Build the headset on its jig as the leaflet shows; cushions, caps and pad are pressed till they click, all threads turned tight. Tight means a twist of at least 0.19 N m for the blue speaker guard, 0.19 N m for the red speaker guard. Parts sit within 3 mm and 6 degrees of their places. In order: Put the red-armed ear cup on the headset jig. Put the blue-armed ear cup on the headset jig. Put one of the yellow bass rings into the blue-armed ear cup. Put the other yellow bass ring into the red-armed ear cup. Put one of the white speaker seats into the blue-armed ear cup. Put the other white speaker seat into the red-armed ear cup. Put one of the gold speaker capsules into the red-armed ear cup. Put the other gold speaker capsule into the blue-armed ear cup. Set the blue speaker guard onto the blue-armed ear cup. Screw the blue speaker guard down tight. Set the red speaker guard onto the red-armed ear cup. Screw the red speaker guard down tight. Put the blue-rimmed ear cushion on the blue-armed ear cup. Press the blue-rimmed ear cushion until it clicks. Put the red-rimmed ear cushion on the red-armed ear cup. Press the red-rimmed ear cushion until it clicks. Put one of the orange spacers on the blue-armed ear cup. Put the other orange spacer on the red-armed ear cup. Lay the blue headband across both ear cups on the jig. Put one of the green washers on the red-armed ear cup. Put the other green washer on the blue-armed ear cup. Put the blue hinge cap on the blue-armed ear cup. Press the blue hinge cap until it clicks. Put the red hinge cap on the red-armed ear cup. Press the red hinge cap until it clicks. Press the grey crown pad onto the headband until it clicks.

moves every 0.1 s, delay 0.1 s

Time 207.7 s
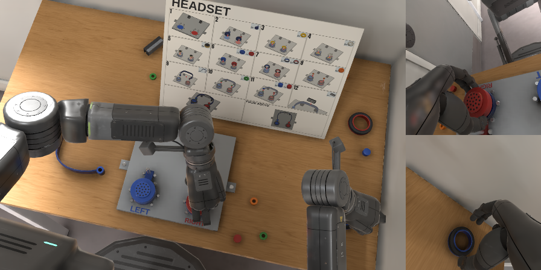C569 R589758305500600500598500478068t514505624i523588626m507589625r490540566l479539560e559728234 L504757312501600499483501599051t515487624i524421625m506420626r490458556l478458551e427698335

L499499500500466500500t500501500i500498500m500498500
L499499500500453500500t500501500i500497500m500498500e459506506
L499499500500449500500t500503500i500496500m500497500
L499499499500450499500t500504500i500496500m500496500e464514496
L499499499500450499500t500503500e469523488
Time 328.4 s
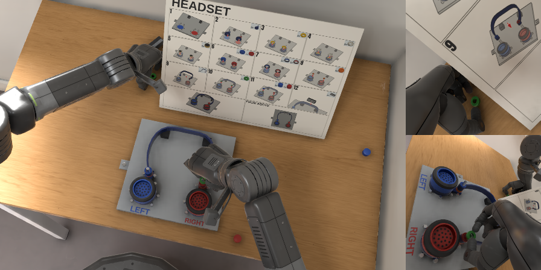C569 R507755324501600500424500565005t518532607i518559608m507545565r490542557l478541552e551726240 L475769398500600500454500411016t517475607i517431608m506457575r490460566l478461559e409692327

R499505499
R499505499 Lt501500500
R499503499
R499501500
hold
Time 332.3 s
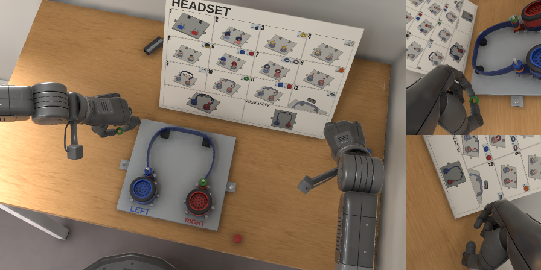C569 R591748341536593507480501598014t517527607i517568608m507543574r490540566l478539559e565713241 L461751350500600501402500479005t518468607i518440608m506456565r490459558l478459552e370669331

R543504510501511499500 L521499471500532500500
R531510507501508499500 L519499473500529499500
R519516504500506499500 L517499475500526499500
R509518502 L514499479500522499500
R502514501 L512499483500518500500
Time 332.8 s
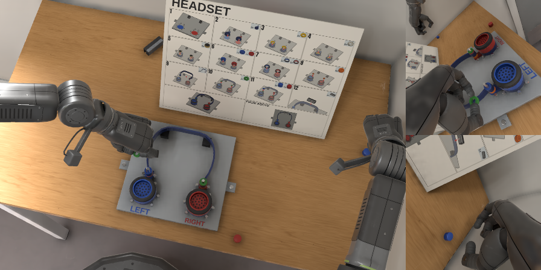C569 R609753345537593501495501600014t517527607i517568608m507543574r490540566l478539559e564712249 L471751336500600500404500529005t518468607i518440608m506456565r490459558l478459552e378676332

R499509499 L509499486500514500500
L507499490500509500500
L504499493500505500500
hold
R499498500
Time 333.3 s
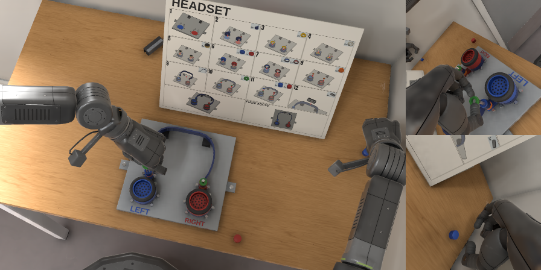C569 R609757345538593501495501600014t517527607i517568608m507543574r490540566l478539559e563712249 L476751331500600500411500546005t518468607i518440608m506456565r490459558l478459552e383678332

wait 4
R499498499
hold
hold
R498499499
R498501498
R498503498
R498504499
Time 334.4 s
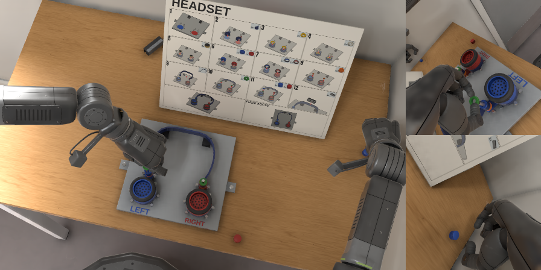C569 R609758344538593501495501600014t517527607i517568608m507543574r490540566l478539559e563713249 L475751331500600500411500546005t518468607i518440608m506456565r490459558l478459552e383678332

R498504499
R499504499500501500500
R499504499
R499504499
R498504499
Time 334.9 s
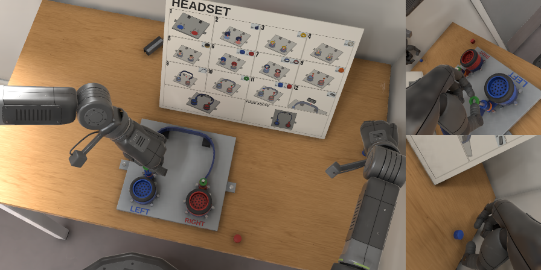C569 R609761344538593501496501600014t517527607i517568608m507543574r490540566l478539559e562713249 L475751331500600500411500546005t518468607i518440608m506456565r490459558l478459552e383678332

R498505500
R499505500 L499500499
R499504499 L499502499
R499504499501500500500 L500504499e502501500
R499504499 L500505499e503501500
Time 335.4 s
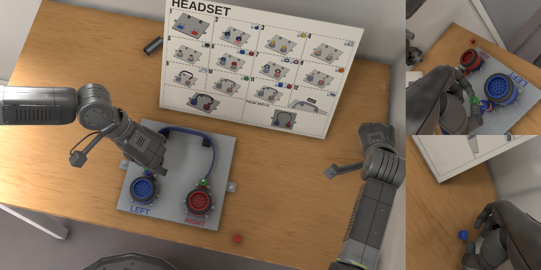C569 R608764344538593501496500600014t517527607i517568608m507543574r490540566l478539559e561714249 L476752331500600500411500546005t518468607i518440608m506456565r490459558l478459552e383679332

R499504499 L499505500e502502500
R499504499 L499505500e502502500
R499505499 L499505499
R499504500 L499504499
R499503500 L499504499
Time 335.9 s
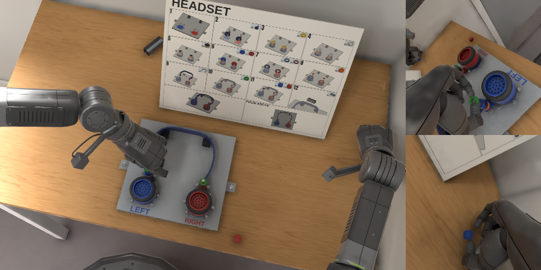C569 R609767344537593502496500600014t517527607i517568608m507543574r490540566l478539559e561715250 L476755331500600500411500546005t518468607i518440608m506456565r490459558l478459552e384680332

R499503500 L499504499
R499502499 L499504499
L499504499
L499504500
L499503500
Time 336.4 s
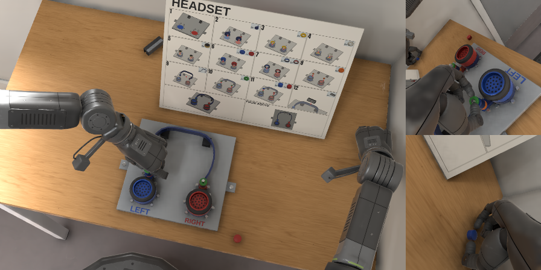C569 R609768344537593502496500600014t517527607i517568608m507543574r490540566l478539559e560715250 L476757331500600500411500546005t518468607i518440608m506456565r490459558l478459552e385681332

hold
hold
Rt500503500i500497500 Lt500498499i500504499
Rt500505500i500495500 Lt500499500i500501500
Lt500501500i500499500
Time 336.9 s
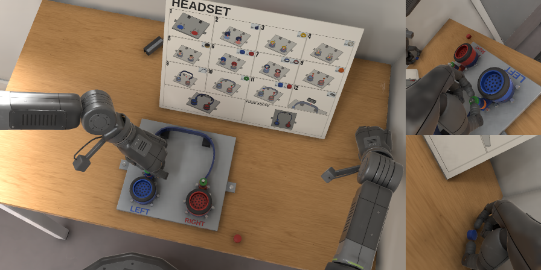C569 R609768344537593502496500600012t517528607i517566608m507543574r490540566l478539559e560715250 L476758331500600500411500546005t518468606i518440608m506456565r490459558l478459552e385682332

Ri501495500 Lt500502500
Ri501495500 Lt500503500i500498500
Ri500497500 Lt500503500i500497500
Rt500499499i500499499m500500499r500500499 L499499499t500505500i500494500m500500501r500500501l500500501
Rt500502498i500498498m500500497r500500497l501501498 Lt500503500i499495500m500501505r500500503
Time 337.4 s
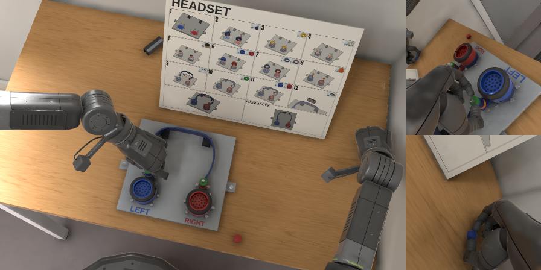C569 R609768344537593502496500600007t517530607i518561608m507543574r490540566l478539559e560715250 L476758331500600500411500546011t517472606i518436608m506456565r490459558l478459552e385682332

Lm500501507r500500504l500502505
Rt501504499i501496499m500500497r500500497l501500497 Lm500500506r500501503
R499497499t501503499m500500497r500500497l500500498 L499497499m500500504r500500502l500500503
R499489499m500500497l500500498 L498487500m500500503r500500502l501499503
R498478499t500504498i500496498m500500497r500500497l500500498 L495476501500499499500r500500502l501500502
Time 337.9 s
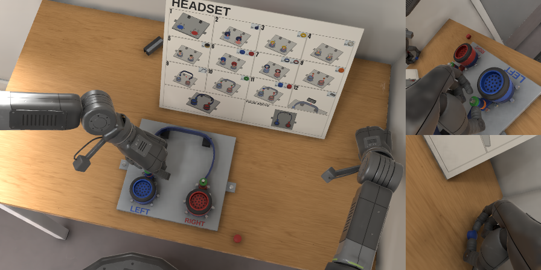C569 R608767344537593502496500600005t518532606i518560608m507544569r490540561l479540556e561715250 L476757331500600500411500546014t518473606i517433608m506457573r490459562l478460557e384681332

R495465499500499500500m500500497l500501498 L482472504500490500500r500500502
R489457498500497500500 L467475507500479500500r500500502l500501501e461471497
R472462497500491500500t500502499i501495498m500500497r500501498l500501498 L456482509500471500500e452470492
R456474495500486500500 L452489510500468500500e453472488
R446488493499482500500 L453493509499468500500r500501501
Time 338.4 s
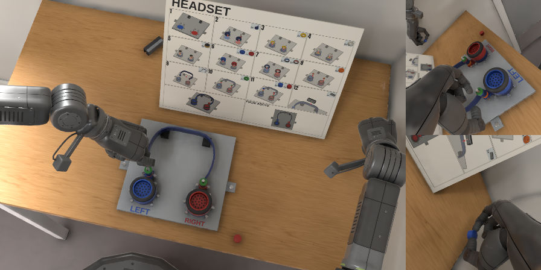C569 R601752344537593505488500599005t518532606i518561608m507544566r490540559l478541553e564713243 L462747334500600501401500517014t518473606i517433608m506457574r490459565l478461559e365668329

R444495492500480500500m500501499r500501499e498507483 L455493510499469499500
R442499493500480501500 L459494509499472500500
R441500493500480501500 L464495508500475500500
R442499493500480501500 L471496506500479500500
R442500493500480500500 L476497505500483500500
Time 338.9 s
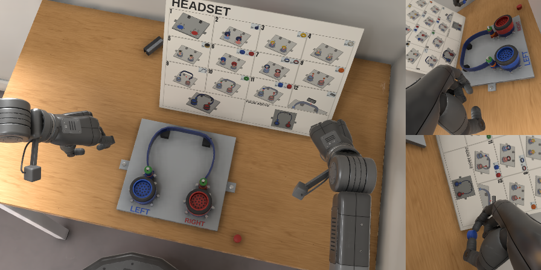C569 R569750341533593518452500588005t518532606i518560608m507545564r490542557l478541552e563716236 L440744340501600500406501465014t518473606i517433608m506457574r490460566l478461559e346666319

R443500493499480500500 L483498504500489501500
R442500493499480501500 L488498503500493501500
R444499493500481501500 L494498501500496500500
R444499493500481501500
R444499493500480500500e491508508
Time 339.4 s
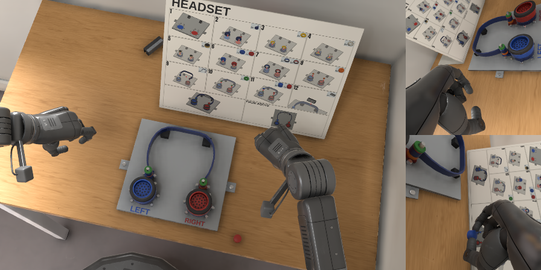C569 R540750338525593528425500566005t518532606i518560608m507545564r490542557l478541552e561718236 L435743341501600500411500454014t518473606i517433608m506457574r490460566l478461559e341667315

R444499494500480500500
R443499494500480501500
R444499494500480501500
R444500494500480500500
R444500494500481500500
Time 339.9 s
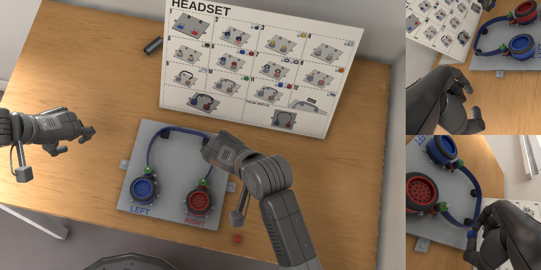C569 R511750335514593535407500536005t518532606i518560608m507545564r490542557l478541552e556722243 L435743341500600500411500454014t518473606i517433608m506457574r490460566l478461559e341667315

R444499494500481501500
R447499493500481501500e479509522
R453499494500483500500
R458499495500486500500
R466499496500488500500
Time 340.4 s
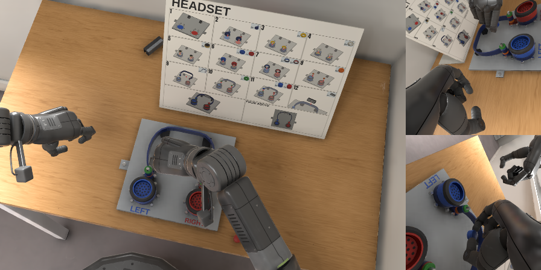C569 R484750333503593538400501506005t518532606i518560608m507545564r490542557l478541552e546726254 L435743341500600500411500454014t518473606i517433608m506457574r490460566l478461559e341667315

R473499497500491501500
R480499497500494501500
R486499498500496500500
R494499499
R498499499
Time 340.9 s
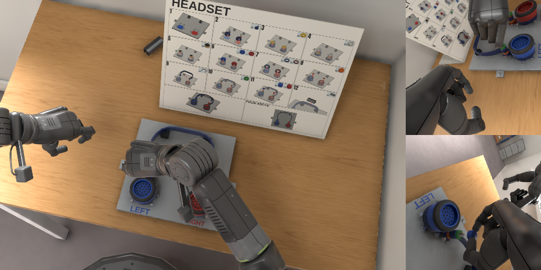C569 R474750332499593538400501496005t518532606i518560608m507545564r490542557l478541552e542727259 L435743341500600500411500454014t518473606i517433608m506457574r490460566l478461559e341667315

hold
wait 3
R502500499 L501499499
hold
hold
L501499499
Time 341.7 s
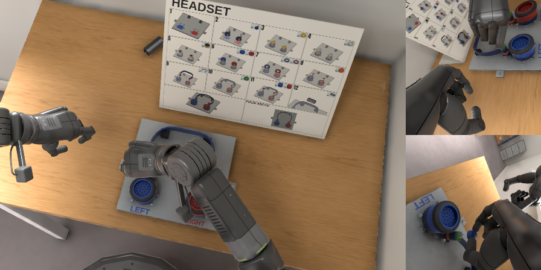C569 R475750332499593538400500496005t518532606i518560608m507545564r490542557l478541552e542727259 L435743341500600500411500454014t518473606i517433608m506457574r490460566l478461559e341667315

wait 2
R501501500
R501503500
R501504500
R500504500
R500504499
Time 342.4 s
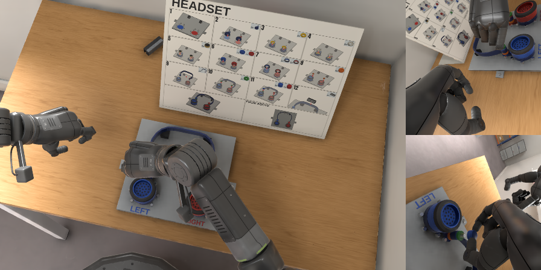C569 R475751332499593538400500496005t518532606i518560608m507545564r490542557l478541552e542727258 L435743341500600500411500454014t518473606i517433608m506457574r490460566l478461559e341667315

R500504499
R501504499500500501500
R501504500
R501504500
R500504499
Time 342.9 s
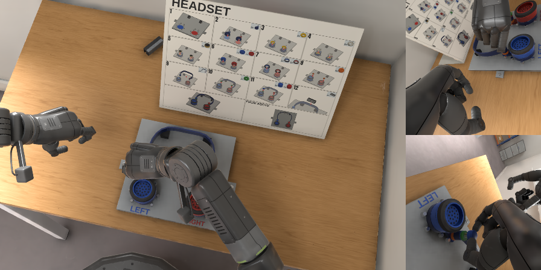C569 R475754332498593538400500496005t518532606i518560608m507545564r490542557l478541552e542727257 L435743341500600500411500454014t518473606i517433608m506457574r490460566l478461559e341667315

R500504499
hold
R500501499
Rt500502500i501494497r499501500
hold
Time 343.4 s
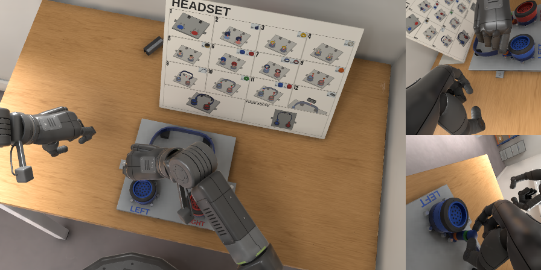C569 R475756332498593538400500496005t518532606i518560608m507545564r490542557l478541552e541728257 L435743341501600500411500454014t518473606i517433608m506457574r490460566l478461559e341667315

hold
R501500500t500501499i501497499
Ri500500501r501499500
Rt500499499i500501500
Rt500498500i499502500
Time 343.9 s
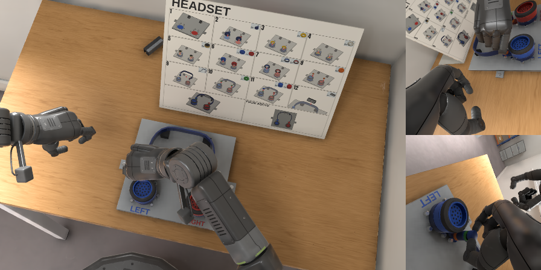C569 R475756332498593537400500496006t518532607i518561608m507545564r490542558l478541552e541728257 L435743341501600500411500454014t518473606i517433608m506457574r490460566l478461559e341667315

Rt500497500i500502499
Rt500497500i500503500
R500499499t500496500i500505500m500499504r500499502l500499502
Rt499498500i499504500m500500506r499500504l500499504
Rm500500506r500499503l500499503
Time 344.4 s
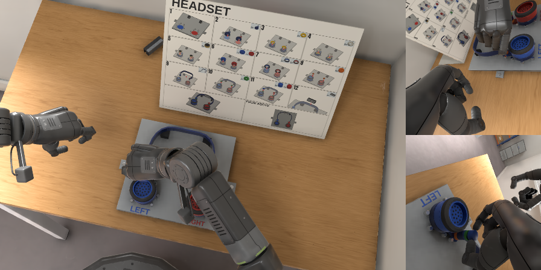C569 R475756332498593537400500496013t518527606i518566608m507544567r490541560l478540554e541728257 L435743341500600500411500454014t518473606i517433608m506457574r490460566l478461559e341667315

Rm499500506
R500497500r500500502l501500502
R501494500r500500502
R501491500m500500501
R501490500m500500501r500500502l500500502
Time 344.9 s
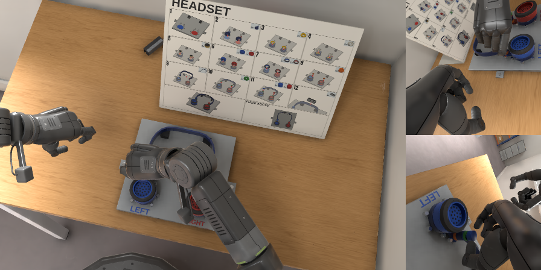C569 R475754332498593538400500496014t517527606i517567608m506544573r490540563l479539557e542727257 L435743341501600500411500454014t518473606i517433608m506457574r490460566l478461559e341667315

R500492500r500500502
Rl500500502
Rr500500502
hold
hold
Rt501505500i501495500
